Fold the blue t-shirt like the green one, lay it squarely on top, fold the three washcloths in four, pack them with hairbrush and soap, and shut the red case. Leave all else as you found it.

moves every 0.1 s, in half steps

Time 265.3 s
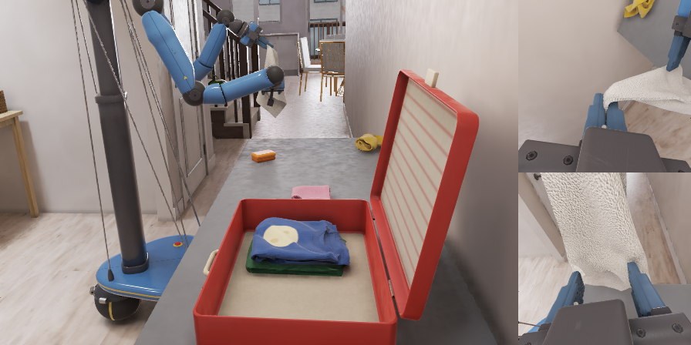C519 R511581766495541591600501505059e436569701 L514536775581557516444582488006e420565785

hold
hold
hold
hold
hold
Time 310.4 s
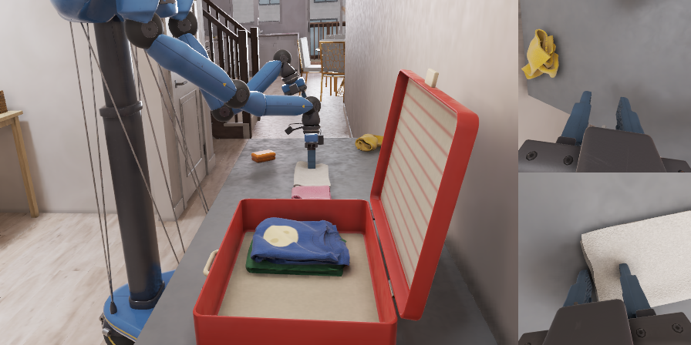C519 R546641675499599489488489401033e478562645 L545598735537593495408537511036e460591724

R498506487
R497508490501500502492
R496506488
R497508490500500500492
R498508491500500500500
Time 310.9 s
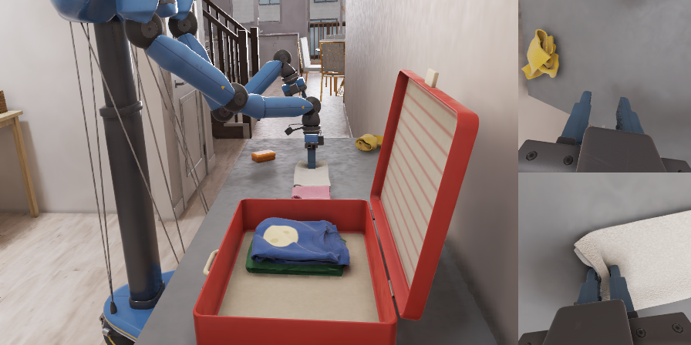C519 R545641673499599489488489401016e477565643 L545598735537593495408537511036e460591724

R498508497501500502493
R499510498501500502500
R499510498500500500495
hold
hold
hold
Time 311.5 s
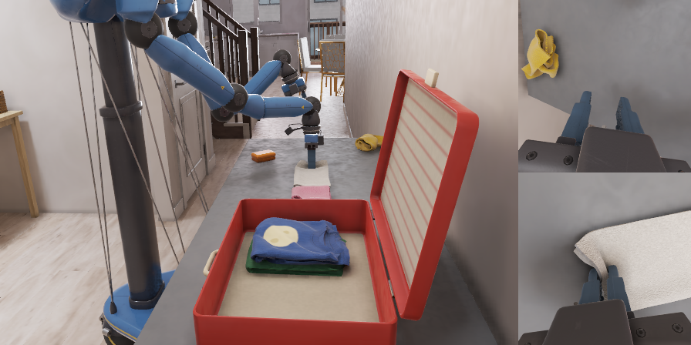C519 R545641672499599489488489401011e477565642 L545598735537593495408537511036e460591724

R498498497508500501495
R498484494517500500500
R498470487524500499500
R497458482530500497500
R495454474525500497496
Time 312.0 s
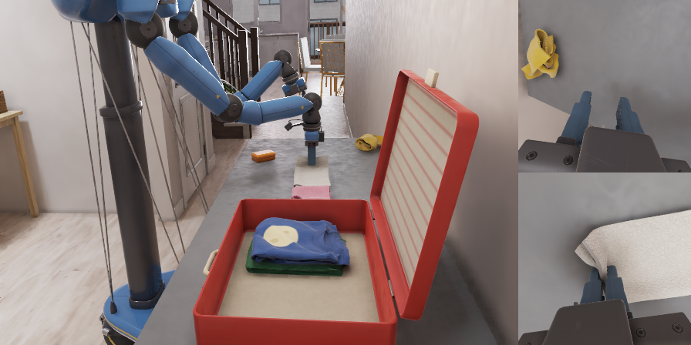C519 R545635670500600506488506401009e471574634 L545599735537593495408537511036e460591724

R495456466519500499500
R496462461516500498500
R495468456514500499500
R494474452513500501500
R495478449512500499500
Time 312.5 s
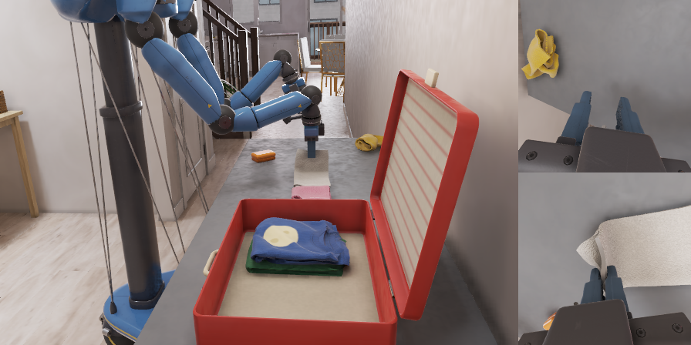C519 R544625659502598522488522403008e467580624 L545598735537593495408537511036e460591724

R494486448513500498500
R492492449513500498500
R494498448513500498500
R494504448513500501500
R495508449514500499500
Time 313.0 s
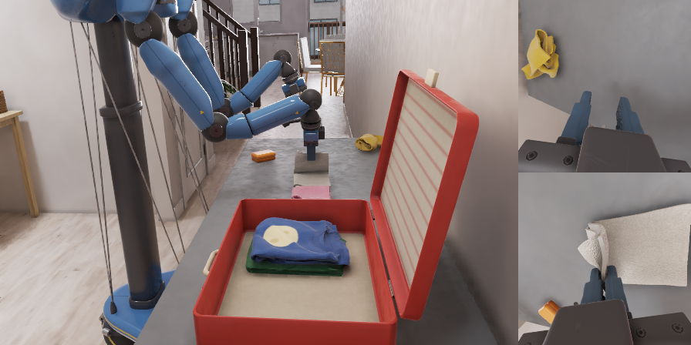C519 R542623644504594534489534407008e462584615 L545598735537593495408537511036e460591724

R493514450513500498500
R494524452513500498500
R495532459514500499500
R496540468516500498500
R498542477516500498500
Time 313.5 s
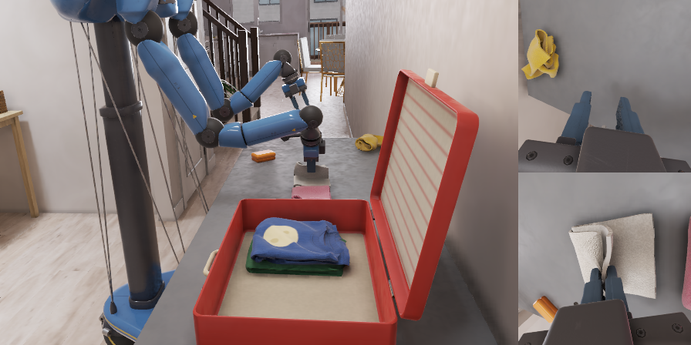C519 R540631632505588547490547412008e458587608 L545598735537593495408537511036e460591724

R498538484513500498497
R498530491509500498497
R498516497504500499497
R500504500502500499497
R498500501500500500497
